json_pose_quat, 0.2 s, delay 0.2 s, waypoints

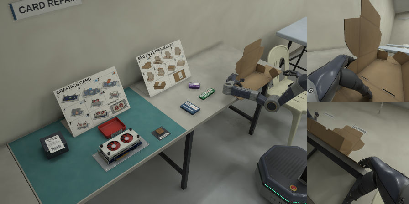R 397 -282 757, 76 36 -54, 49 23 84, 96, tips 15 -12 123, 21 106 124, 4 106 125, -13 107 122, -28 104 102. L 570 140 831, -14 -77 -62, -79 46 -39, 96, tips 25 12 122, 21 -98 126, 4 -106 126, -13 -107 122, -28 -104 102. Base. Camera -289 1687 1988, 60 -50 -63, -64 -77 0
{"right": {"position": [0.397, -0.282, 0.757], "rotation": [0.256, 0.468, 0.743, 0.404], "gripper": 0.096, "thumb": [0.015, -0.012, 0.123], "index": [0.021, 0.106, 0.124], "middle": [0.004, 0.106, 0.125], "ring": [-0.013, 0.107, 0.122], "little": [-0.028, 0.104, 0.102]}, "left": {"position": [0.570, 0.140, 0.831], "rotation": [0.251, 0.377, -0.817, 0.356], "gripper": 0.096, "thumb": [0.025, 0.012, 0.122], "index": [0.021, -0.098, 0.126], "middle": [0.004, -0.106, 0.126], "ring": [-0.013, -0.107, 0.122], "little": [-0.028, -0.104, 0.102]}, "base": [0.000, 0.000, 0.000]}

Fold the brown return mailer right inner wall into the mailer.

{"right": {"position": [0.411, -0.280, 0.733], "rotation": [0.248, 0.456, 0.760, 0.391], "index": [0.021, 0.105, 0.124], "middle": [0.004, 0.107, 0.125]}, "left": {"position": [0.569, 0.138, 0.822], "rotation": [0.247, 0.373, -0.820, 0.357], "gripper": 0.095, "thumb": [0.011, 0.015, 0.120], "index": [0.022, -0.095, 0.127], "middle": [0.004, -0.106, 0.125]}}
